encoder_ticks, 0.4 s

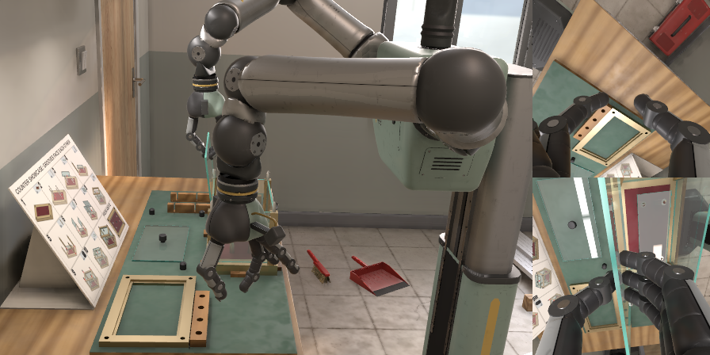R joints 131 26 -128 104 -66 34 -17, 515 -164 276, -6 -1 -100, -100 3 6, 0, tips 0 -9 145, 23 6 146, 0 7 146, -23 8 146. L joints 128 65 -127 114 -82 13 -11, 457 385 219, 0 -1 -100, 82 57 0, 26, tips 0 23 145, 23 -102 129, 0 -21 146, -23 -99 132. Torso joints 791. Base. Camera 476 1161 656, -7 -95 -32, -100 6 5
3538,2340,596,3228,1294,2437,1860,0,0,-9,145,23,6,146,0,7,146,-23,8,146,3510,2791,606,3343,1110,2200,1925,26,0,23,145,23,-102,129,0,-21,146,-23,-99,132,791,0,0,2048

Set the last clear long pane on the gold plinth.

3537,2343,600,3236,1283,2462,1860,0,0,11,134,23,-8,139,0,-3,141,-23,-4,140,3510,2791,606,3344,1110,2200,1925,26,0,22,145,23,-102,129,0,-22,146,-23,-103,128,791,0,0,2048
